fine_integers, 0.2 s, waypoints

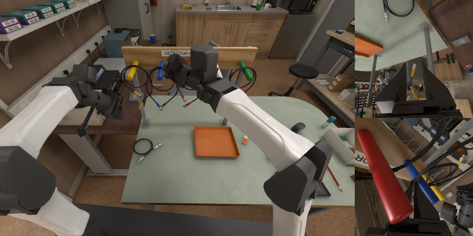R 551 78 1225, 68 73 -8, -59 48 -65, 4. L 456 298 1055, 57 -33 -76, 48 88 -2, 30. Head 5 46. Camera 34 7 1508, 69 6 -72, 9 -100 0
55082,7784,122488,-11395,11946,869,391,45636,29769,105526,5918,23718,-2478,3040,882,8021

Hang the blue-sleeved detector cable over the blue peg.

55036,7756,122597,-11395,11946,869,0,45626,29738,105440,5881,23703,-2422,3040,870,8055
